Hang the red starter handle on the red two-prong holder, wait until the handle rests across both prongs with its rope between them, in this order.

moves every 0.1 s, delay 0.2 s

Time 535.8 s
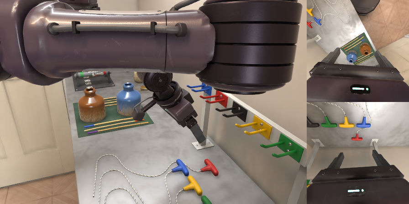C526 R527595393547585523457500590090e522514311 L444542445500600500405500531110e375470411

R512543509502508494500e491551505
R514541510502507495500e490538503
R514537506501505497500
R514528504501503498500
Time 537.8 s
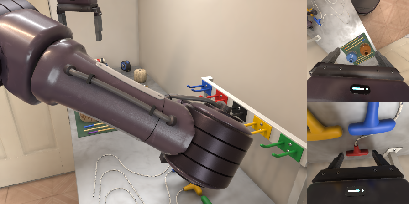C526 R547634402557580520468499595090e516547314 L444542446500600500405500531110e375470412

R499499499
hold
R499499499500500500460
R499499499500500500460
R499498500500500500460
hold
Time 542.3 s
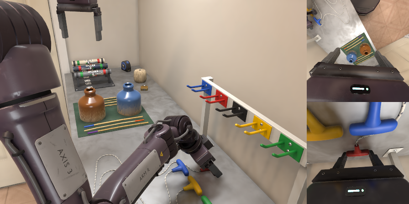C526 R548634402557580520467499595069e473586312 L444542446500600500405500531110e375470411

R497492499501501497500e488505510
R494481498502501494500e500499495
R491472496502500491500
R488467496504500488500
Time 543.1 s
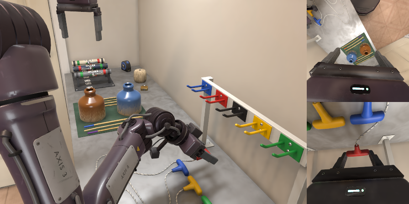C526 R542617401573564525468499595069e470586308 L444542445500600500405500531110e375470411

R485468497505501483500
R486468496506501483500e487506503
R486468497506500483500e473509500
R486469497505500483500e468509500
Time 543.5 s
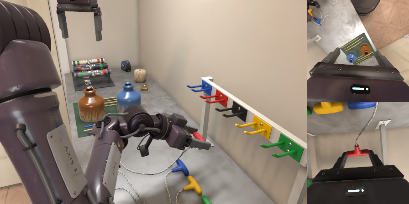C526 R535603400586542530468500595069e475584305 L444542446500600500405500531110e375470411

R487470497506501483500e471506499
R488471497506500483500e476504498
R488471498506500483500e480503498
R489471498506500483500e482502499
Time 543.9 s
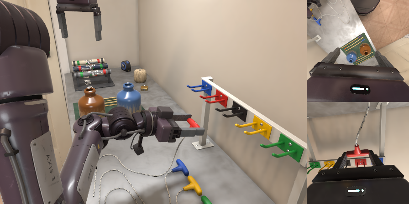C526 R530590398593517532468500595069e463587304 L444542445500600500405500531110e375470411

R490471498506500484500e484501499
R491472498505500484500e491501500
R492473499505500484500e495501501
R494476499505500485500e493501502
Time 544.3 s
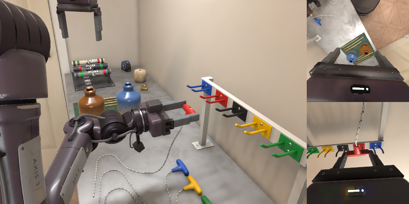C526 R526578398594491532468500595069e455587302 L444542445500600500405500531110e375470411

R497480499505500487500e495501502
R498484499504500490500
R498489499502500494500
hold
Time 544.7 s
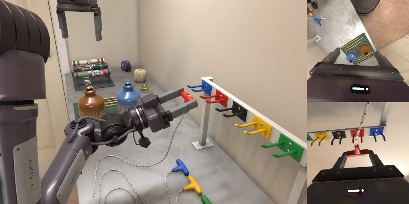C526 R524568397590470531468500595069e452587303 L444542445500600500405500531110e375470411

hold
hold
hold
hold
hold
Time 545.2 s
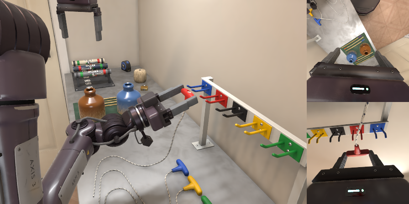C526 R524567397589466530468500595069e453587303 L444542445500600500405500531110e375470411

R505497502501499496500
R513496505503499493500
R521497507503498491500
R526498509503498491500
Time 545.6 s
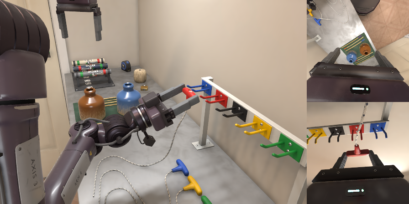C526 R526566398587462531467500594069e454587303 L444542445500600500405500531110e375470411

R527499509503499493500
R524501508502499495500
R517504507
R511506504500500499500
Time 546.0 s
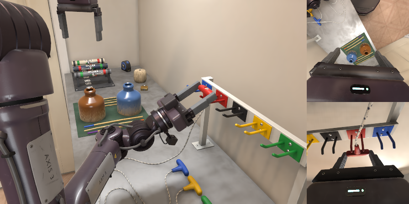C526 R538566402582451530465500594069e461589309 L444542446500600500405500531110e375470411

R505506501
R501504500
R499502500
R499500499
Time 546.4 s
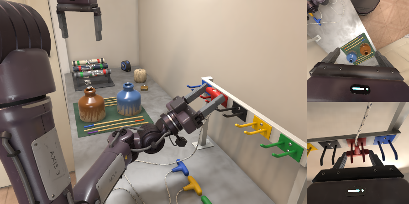C526 R542569404581449530465500594069e463589313 L444542445500600500405500531110e375470412

hold
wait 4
R498499500500500500514
hold
R499499499
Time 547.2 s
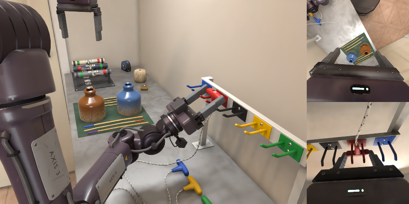C526 R543569404581450530465500594069e463589313 L444542445500600500405500531110e375470411

hold
hold
hold
hold
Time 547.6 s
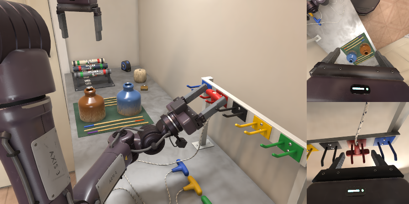C526 R543569404581450530465500594083e463589313 L444542445500600500405500531110e375470411

hold
hold
R489498496
R478497492500500502500
R470496488498500505500
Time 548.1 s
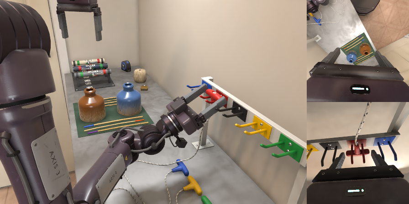C526 R543569404581450530465500594083e463589313 L444542445500600500405500531110e375470411

R465496487497500509500
R466496487496500512500
R469495489495500514500
R475496491494500514500e487496488
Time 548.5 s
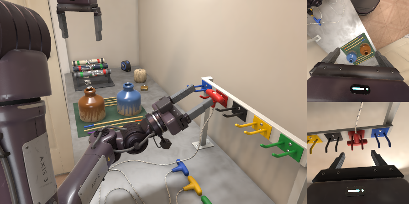C526 R531568400585457532465500594083e457588305 L444542445500600500405500531110e375470411

R480496492495500513500e489498493
R484497494496500510500e489499497
R488497496497500508500
R493498498
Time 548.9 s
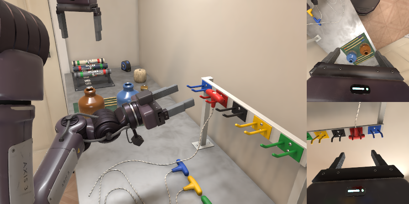C526 R520567396591479535465500594083e450586299 L444542445500600500405500531110e375470411

R497499498500500501500
hold
hold
hold
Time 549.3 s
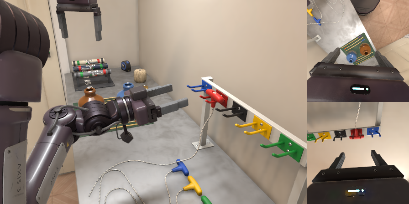C526 R517567395593487535465500594083e447586298 L444542445500600500405500531110e375470411

hold
hold
R499499500
hold
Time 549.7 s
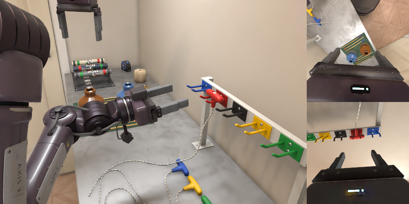C526 R517567395593487535465500594083e447586298 L444542445500600500405500531110e375470411

hold
hold
hold
hold
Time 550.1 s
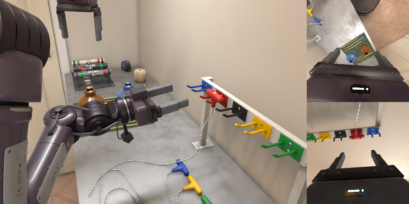C526 R517567395593487535465500594083e447586298 L444542445500600500405500531110e375470411

hold
hold
hold
hold
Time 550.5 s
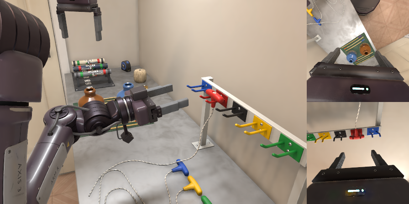C526 R517567395593487535465500594083e447586298 L444542445500600500405500531110e375470411

hold
hold
hold
hold
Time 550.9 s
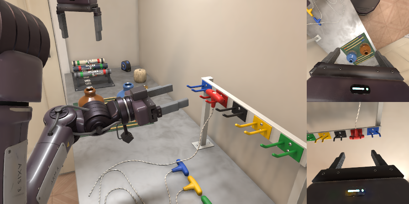C526 R517567395593487535465500594083e447586298 L444542445500600500405500531110e375470411

hold
hold
hold
hold
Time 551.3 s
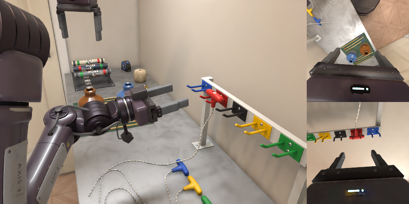C526 R517567395593487535465500594083e447586298 L444542445500600500405500531110e375470411

hold
hold
hold
hold
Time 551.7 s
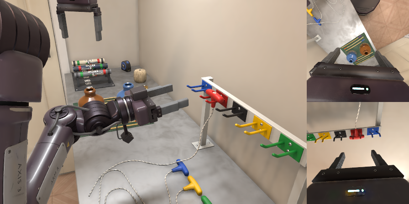C526 R517567395593487535465500594083e447586298 L444542445500600500405500531110e375470411

hold
hold
hold
hold
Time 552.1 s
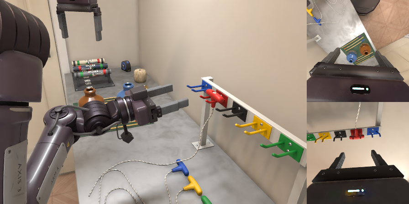C526 R517567395593487535465500594083e447586298 L444542445500600500405500531110e375470411

done
